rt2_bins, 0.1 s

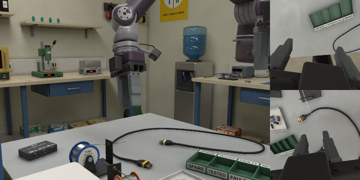R 576 -76 979, 4 31 -95, 25 -92 -29, 34. L 372 183 1082, 0 0 -100, 0 -100 0, 94. Camera 809 515 1110, -38 -91 -15, -92 38 0

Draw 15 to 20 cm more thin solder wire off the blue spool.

0 133 132 121 131 127 130 163 128 128 128 128 128 128 0
